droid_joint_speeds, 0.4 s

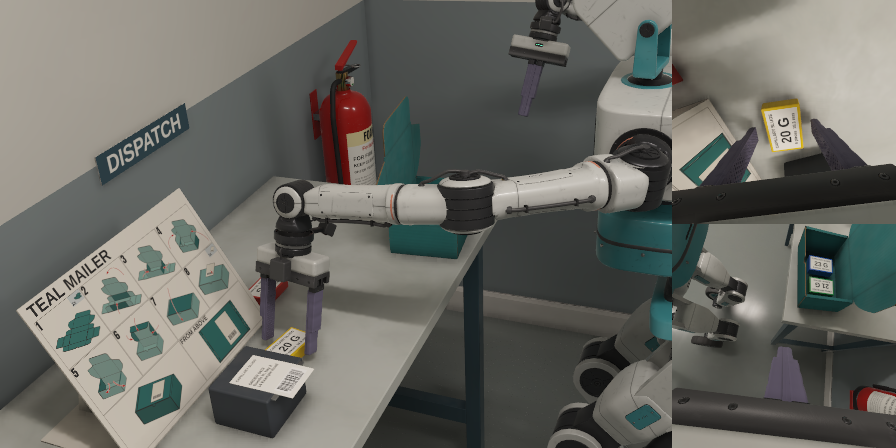R joints 129 80 -105 119 -59 85 -50, 370 -262 985, 13 43 -90, 99 0 14, 0. L joints 98 47 -109 50 -93 82 -95, 583 534 829, 4 26 -97, -99 15 0, 86. Torso joints 256. Base. Camera -100 1562 1698, 43 -78 -47, -90 -44 -9

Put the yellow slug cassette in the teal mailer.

[0.00, 0.00, 0.00, 0.00, 0.00, 0.00, 0.00, 1.00, -0.04, -0.01, 0.00, -0.03, 0.00, -0.04, -0.01, 0.60, 0.000, 0.000, 0.000, 0.000]
